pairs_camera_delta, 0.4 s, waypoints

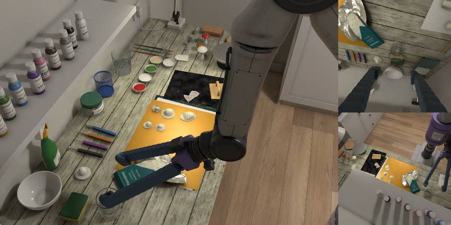R -162 203 1091, -75 34 57, -21 69 -69, 126. Camera 1131, -1 -70 -71

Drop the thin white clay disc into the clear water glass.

position x=+20 y=-17 z=-23 rotation rx=+0.0 ry=+0.0 rz=+0.0 grip=+8
